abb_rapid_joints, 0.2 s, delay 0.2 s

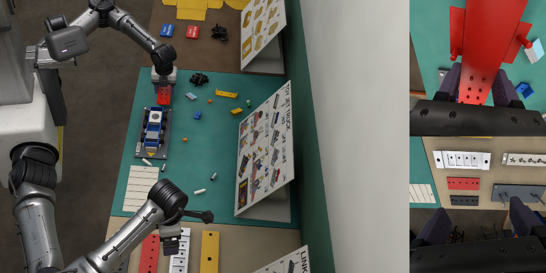R joints 140 78 -121 116 106 -102 37, 390 -429 1074, 0 0 -100, 0 -100 0, 94. L joints 84 62 -92 116 84 -84 -47, 459 304 873, 0 0 -100, 98 -20 0, 51. Torso joints 247. Base. Camera 334 -1005 2194, 14 62 -78, 99 -16 5
T_ROB_R: MoveAbsJ [139.8,78.1,-121.4,116.1,106.2,-101.7,36.9], vmax, fine, tool0;
T_ROB_R: g_MoveTo 94.0;
T_ROB_L: MoveAbsJ [83.7,61.5,-92.2,115.5,83.7,-84.3,-47.2], vmax, fine, tool0;
T_ROB_L: g_MoveTo 50.9;
Set_torso [247.0];
Set_base [0.0,0.0,0.0];

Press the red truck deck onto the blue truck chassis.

T_ROB_L: MoveAbsJ [84.9,50.2,-89.8,124.3,85.0,-88.8,-27.7], vmax, fine, tool0;
T_ROB_L: g_MoveTo 40.0;
Set_base [-0.1,0.0,0.0];
